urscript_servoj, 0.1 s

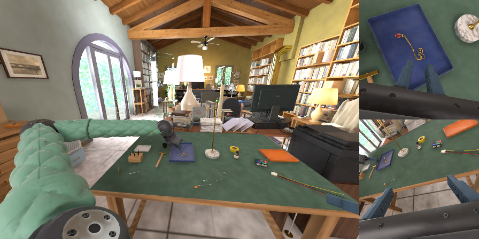R joints 60 54 -46 143 66 -59 -135, 581 -68 204, 50 73 -46, 72 -65 -24, 110. L joints 53 101 -54 129 -109 58 44, 599 580 86, 57 7 -82, 12 -99 0, 26. Torso joints 485. Camera 123 70 490, 66 69 -29, 72 -69 0
servoj([1.0527, 0.9434, -0.7992, 2.4872, 1.1559, -1.0238, -2.3636]) # right
rq_move(0) # right
servoj([0.9315, 1.7622, -0.9453, 2.2483, -1.9012, 1.0199, 0.7743]) # left
rq_move(194) # left
set_torso([0.485])

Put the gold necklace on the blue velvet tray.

servoj([1.0527, 0.9425, -0.8001, 2.4856, 1.1558, -1.0242, -2.3643]) # right
servoj([0.9607, 1.8457, -0.9504, 2.3159, -1.9688, 0.9218, 0.8366]) # left
